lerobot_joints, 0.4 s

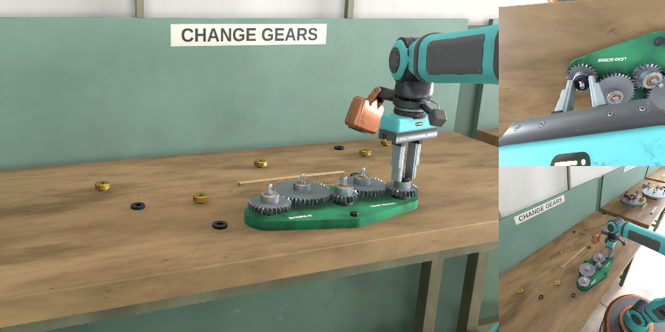R joints 22 -22 121 0 81 -23, 401 -140 66, 0 0 -100, 0 100 0, 26. Base. Camera -344 660 408, 82 -49 -30, -51 -86 2
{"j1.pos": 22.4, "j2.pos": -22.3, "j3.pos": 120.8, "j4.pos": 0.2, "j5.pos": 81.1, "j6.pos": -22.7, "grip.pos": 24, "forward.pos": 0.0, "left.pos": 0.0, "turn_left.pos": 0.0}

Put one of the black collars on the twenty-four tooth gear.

{"j1.pos": 22.4, "j2.pos": -22.3, "j3.pos": 120.8, "j4.pos": 0.1, "j5.pos": 81.2, "j6.pos": -22.6, "grip.pos": 43, "forward.pos": 0.1, "left.pos": 0.1, "turn_left.pos": 0.0}
